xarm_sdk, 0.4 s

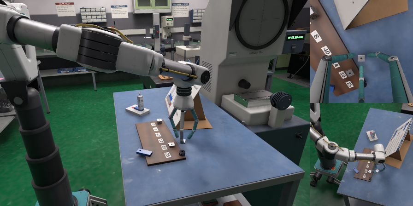R 650 -165 23, 0 0 -100, 61 -79 0, 44, tips 0 -29 199, 25 14 200, -24 14 200. Base. Camera 422 -883 498, 14 91 -38, 99 -17 -3
arm.set_servo_cartesian([649.8, -164.9, 22.7, 180.0, 0.1, 37.5])
arm.set_gripper_position(214)
arm.move_thumb(0.0, -28.6, 199.4)
arm.move_index(24.7, 14.1, 200.0)
arm.move_middle(-24.4, 14.5, 199.7)
base.move(0.0, 0.0, 0.0)

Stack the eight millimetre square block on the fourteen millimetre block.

arm.set_servo_cartesian([650.1, -163.8, 10.2, 179.9, -0.1, 37.5])
arm.set_gripper_position(215)
arm.move_thumb(0.0, -28.4, 199.7)
arm.move_index(24.3, 14.0, 200.0)
arm.move_middle(-23.9, 14.1, 199.6)
